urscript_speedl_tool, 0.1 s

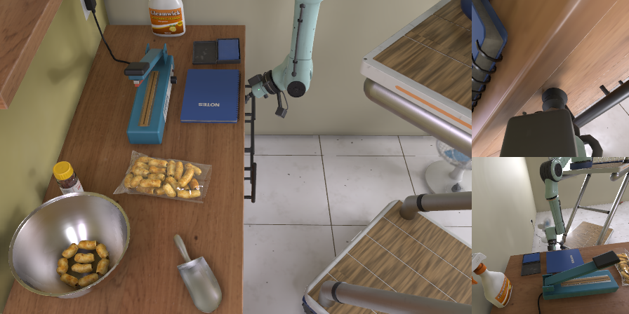R 4 913 1005, -80 61 2, 42 53 74, 40. Camera 1406, -1 76 65, 100 1 0

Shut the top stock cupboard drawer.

speedl(in_tool([-0.015, 0.013, -0.058, 0.00, 0.00, 0.00]), a=5)
rq_move(0)
